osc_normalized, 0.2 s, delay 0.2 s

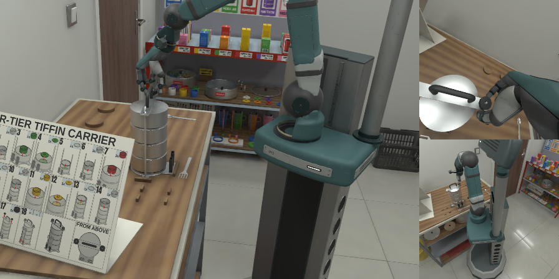R 236 -413 1141, 3 26 -97, 19 -95 -25, 20, tips 15 22 124, 16 70 125, 7 43 72. Base. Camera 1176 459 1620, -74 -51 -45, -59 80 6

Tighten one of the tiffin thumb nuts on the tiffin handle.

[0.001, -0.003, 0.005, -0.079, -0.055, -0.041, 0.58, 0.000, 0.000, 0.000, 0.000, 0.000, 0.000, 0.000, 0.000, 0.000, 0.000, 0.000, 0.000]
